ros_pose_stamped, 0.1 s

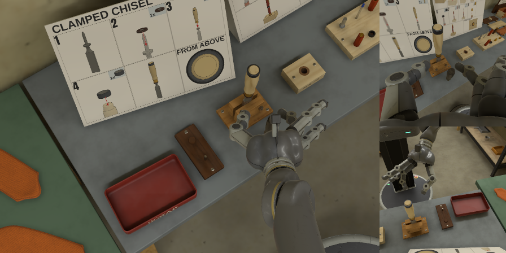R 571 14 1009, 66 -51 -55, -61 -79 0, 59, tips 0 -42 175, 30 122 159, 0 40 178, -30 124 157. Camera 333 425 2106, 28 -23 -93, -66 -76 -1
pose: {position: {x: 0.5711, y: 0.0140, z: 1.0091}, orientation: {x: 0.832, y: -0.285, z: 0.451, w: 0.154}}
gripper: {position: 0.0592}
thumb: {thumb_x: 0.0000, thumb_y: -0.0423, thumb_z: 0.1755}
index: {index_x: 0.0303, index_y: 0.1224, index_z: 0.1591}
middle: {middle_x: 0.0000, middle_y: 0.0401, middle_z: 0.1778}
ring: {ring_x: -0.0303, ring_y: 0.1245, ring_z: 0.1573}

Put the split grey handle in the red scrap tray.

pose: {position: {x: 0.5443, y: 0.0121, z: 0.9671}, orientation: {x: 0.829, y: -0.293, z: 0.450, w: 0.158}}
gripper: {position: 0.0596}
thumb: {thumb_x: 0.0000, thumb_y: -0.0427, thumb_z: 0.1753}
index: {index_x: 0.0303, index_y: 0.1262, index_z: 0.1561}
middle: {middle_x: 0.0000, middle_y: 0.0404, middle_z: 0.1777}
ring: {ring_x: -0.0303, ring_y: 0.1244, ring_z: 0.1574}
